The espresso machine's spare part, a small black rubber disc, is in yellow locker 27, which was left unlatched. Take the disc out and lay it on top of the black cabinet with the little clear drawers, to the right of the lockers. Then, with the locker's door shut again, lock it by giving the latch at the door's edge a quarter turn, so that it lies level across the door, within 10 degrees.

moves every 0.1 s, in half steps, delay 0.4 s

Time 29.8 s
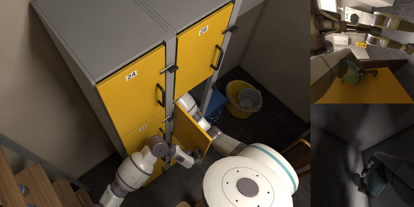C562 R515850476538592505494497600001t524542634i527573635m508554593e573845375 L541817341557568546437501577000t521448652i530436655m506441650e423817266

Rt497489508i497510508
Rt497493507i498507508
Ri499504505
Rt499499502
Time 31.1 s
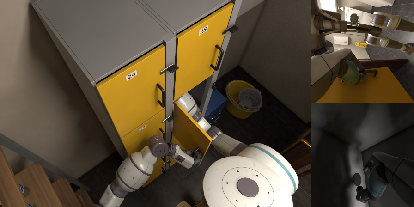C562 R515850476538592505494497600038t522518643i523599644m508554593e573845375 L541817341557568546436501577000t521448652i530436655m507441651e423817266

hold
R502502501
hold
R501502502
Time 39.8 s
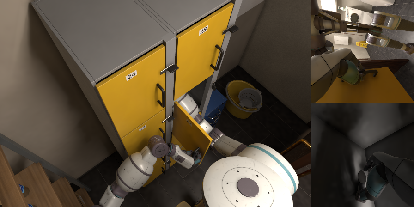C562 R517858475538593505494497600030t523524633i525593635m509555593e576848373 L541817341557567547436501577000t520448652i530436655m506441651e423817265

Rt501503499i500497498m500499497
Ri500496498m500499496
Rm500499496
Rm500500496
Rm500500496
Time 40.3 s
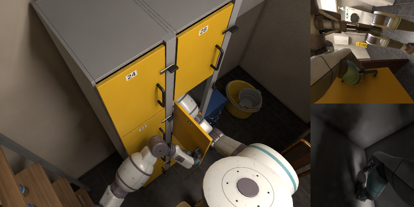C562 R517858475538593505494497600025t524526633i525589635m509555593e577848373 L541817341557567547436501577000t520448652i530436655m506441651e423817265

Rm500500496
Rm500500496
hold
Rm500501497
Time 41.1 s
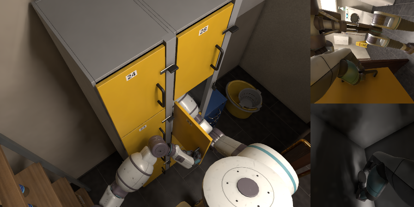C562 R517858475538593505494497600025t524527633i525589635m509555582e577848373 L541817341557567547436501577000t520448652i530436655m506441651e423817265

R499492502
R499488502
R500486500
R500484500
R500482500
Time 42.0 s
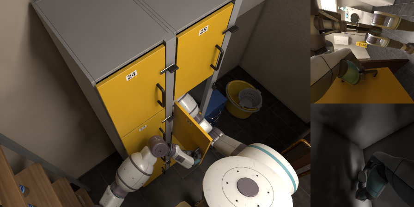C562 R517854475538592505494496600025t524527633i525589635m509555581e576847373 L541817341557567547436501577000t520448652i530436655m506441651e423817265

R500500500
hold
hold
R511500484504496501500
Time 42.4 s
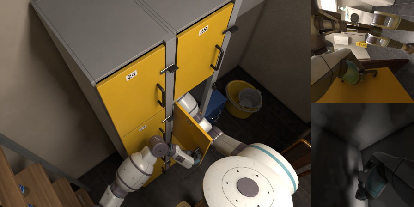C562 R517851475538593505494496600025t524527633i525589635m509555581e575846375 L541817341557567547436501577000t520448652i530436655m506441651e423817265

R522496467507492504500t499503499m500500499e546528478
R537492444510486509500e580540469
R542484431511480512500e593544458
R546476419510474515500e597546444
R541464414510470517500
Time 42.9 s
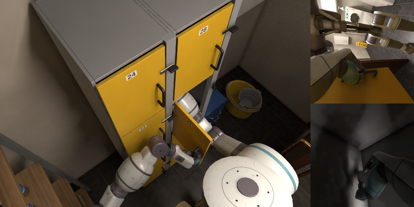C562 R518851474537593508493495600025t524527633i525589635m509555581e579849372 L541817341558567547436501577000t520448652i530436655m506441651e423817265

R532454416508466517500
R525448420506464516500
R516444428502462515500
R511440432500462515500e555502491
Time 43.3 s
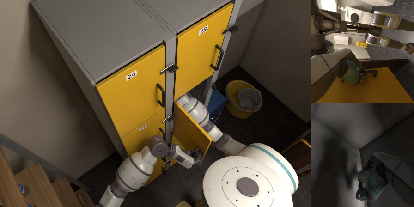C562 R525847462528594519481487597025t523527633i525589635m509555581e594856366 L541817341557567547436501577000t520448652i530436655m506441651e423817265

R507436438496462513500e557490512
R504434441496462513500e548486522
R503432445495462511500e533484524
R503434447493460510500
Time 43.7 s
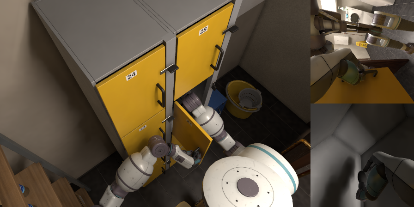C562 R530836445509595529457477587025t523527633i525589635m509555581e612861356 L541817341557567547436501577000t520448652i530436655m506441651e423817265

R504428449495460511500
R505434452493460510500
R508438450493460509500
R511440453493460509500
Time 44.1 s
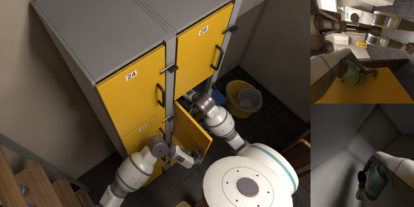C562 R531822432494596528437474574025t523527633i525589635m509555581e620858361 L541817341557567547436501577000t520448652i530436655m506441651e423817265

R517444453495460511500
R524448453494460513500e505494512
R533454455494462515500
R541454458493464517500
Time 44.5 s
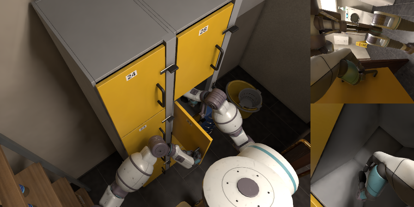C562 R531810423482596522423472557025t523527633i525589635m509555581e622856365 L541817341557567547436501577000t520448652i530436655m506441651e423817265

R558452463496466520500e545492494
R573446469497468524500e567488490
R587438481501478527500
R593432493503488528500
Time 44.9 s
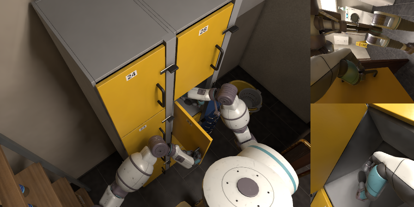C562 R536800413469594513413466535025t523527633i525589635m509555581e624854367 L541817341557567547436501577000t520448652i530436655m506441651e423817265

R592430505506496524500
R591430515508502523500e507494506
R590430526509506521500e502492513
R590436534509508519500e505488518
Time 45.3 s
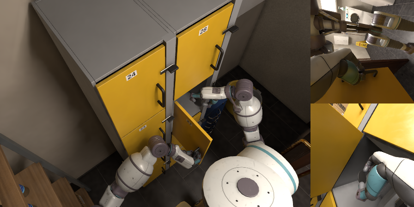C562 R551787406450586505415450517025t523527633i525589635m509555581e635853365 L541817341557567547436501577000t520448652i530436655m506441651e423817265

R590442548510510515500e514482525
R587454560509512511500e515480527
R574470577507512506500
R559490594504510501500
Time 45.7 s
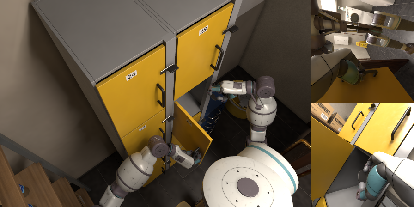C562 R569772410437577511425436515025t523527633i525589635m509555581e637851366 L541817341557567547436501577000t520448652i530436655m506441651e423817265

R536510606504510495500
R518522611501510488500e517474530 L501498502
R499530612502510484500 L509498511501498502500
R487532613501510482500 L521498521504492501500
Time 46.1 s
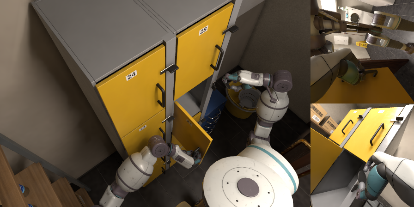C562 R584764420433571520430430516025t523527633i525589635m509555581e639848370 L541817341557567547436501577000t520448652i530436655m506441651e423817265

R479532610503510482500 L538498534504486499500
R477530612504512480500e507466540 L551498546507480498500
R472530615504514480500 L562500561508474494500
R466528613504514478500 L566500575510470493500
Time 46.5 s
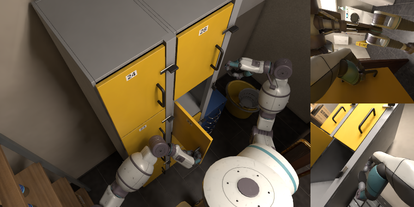C562 R588769445440576524426436519025t523527633i525589635m509555581e644841378 L542817342556567548435501576000t520448652i529436655m506441651e424818267

R464524612506514479500 L561502586512468493500
R464522612507514477500e493452548 L555502592514466494500
R462520612505514476500e485450552 L543504597514466494500
R458516613505514476500e480446555 L534504601512466493500
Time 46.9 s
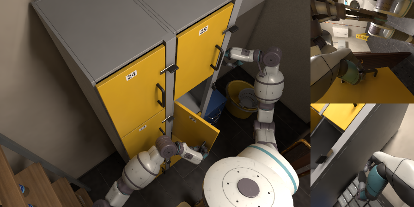C562 R584775464451583528420445524025t523527633i525589635m509555581e645835384 L552816350551564558425500566000t521447652i529435655m506442651e429822273

R458518613505516474500e476444556 L522506600514466496500m500493505
R458514613505516474500e467440557 L512506597513466498500
R456514610504516472500e456438558 L502506594515464498500
R454516612502514471500e444436557 L494508594515464498500i498534482m500496503
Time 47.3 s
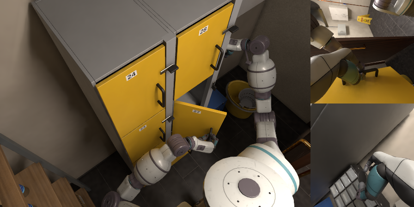C562 R576780489470589534414459530025t523527633i525589635m509555581e643821398 L564816370536555575410500543000t521447652i529435655m506441651e443833285

R452520611502514471500e432434556 L485508591515464500500t505475489i498532484m500508495
R451522607500514471500 L479510590515464500500e573544500
R456530589499512475500 L473510580514468502500e566540496
R462538568500510479500 L471510565512472501500e554532494
